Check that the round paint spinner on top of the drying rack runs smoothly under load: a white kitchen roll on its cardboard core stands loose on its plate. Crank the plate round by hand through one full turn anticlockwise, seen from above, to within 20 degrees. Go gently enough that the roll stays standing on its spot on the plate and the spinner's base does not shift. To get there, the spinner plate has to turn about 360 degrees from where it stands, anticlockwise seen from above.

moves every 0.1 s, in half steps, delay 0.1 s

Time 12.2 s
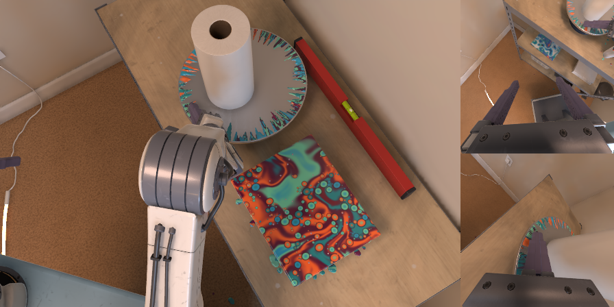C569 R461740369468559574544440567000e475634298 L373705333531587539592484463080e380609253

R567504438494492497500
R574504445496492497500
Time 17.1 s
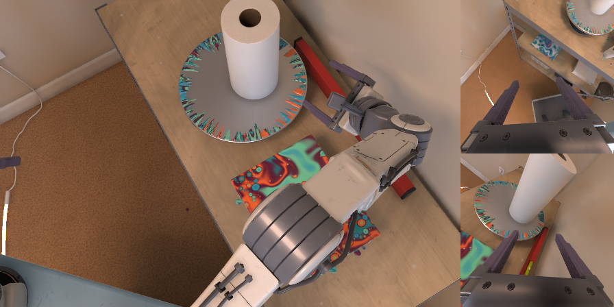C569 R528708365459557571557455569080e507633278 L373705333531587539592484463080e380609253

hold
hold
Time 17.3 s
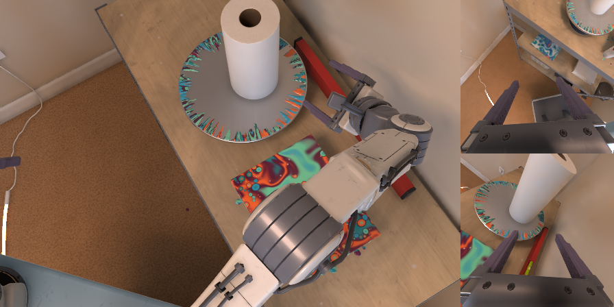C569 R528708365459557571556455569080e507633278 L373705333531587539592484463080e380609253

hold
hold
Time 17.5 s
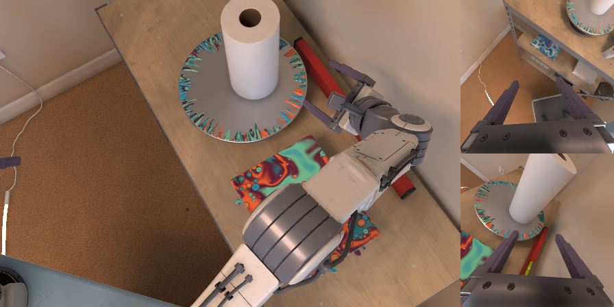C569 R528708365459557571556455569080e507633278 L373705333531587539592484463080e380609253

hold
hold
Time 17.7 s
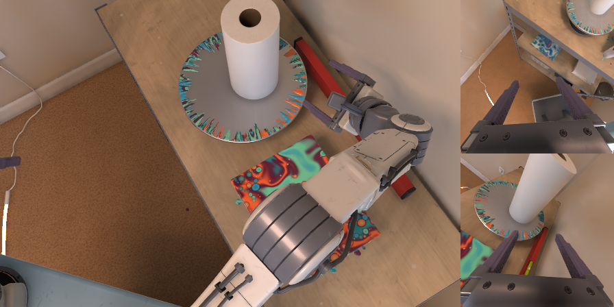C569 R528708365459557571556455569080e507633278 L373705333531587539592484463080e380609253

done
